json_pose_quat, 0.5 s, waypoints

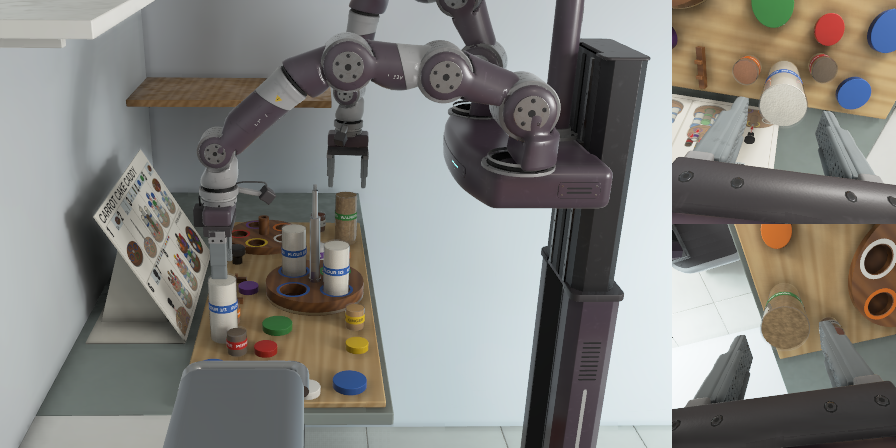R 344 -289 169, 1 0 -100, 100 -7 1, 68. L 599 184 170, 0 -1 -100, 2 100 -1, 68. Base. Camera 436 1548 798, -3 -93 -37, -100 3 1
{"right": {"position": [0.344, -0.289, 0.169], "rotation": [0.003, 0.733, 0.681, 0.001], "gripper": 0.068}, "left": {"position": [0.599, 0.184, 0.170], "rotation": [0.001, 0.009, 1.000, -0.003], "gripper": 0.068}, "base": [0.000, 0.000, 0.000]}

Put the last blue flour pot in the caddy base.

{"left": {"position": [0.598, 0.183, 0.116], "rotation": [0.005, 0.009, 1.000, 0.000]}}
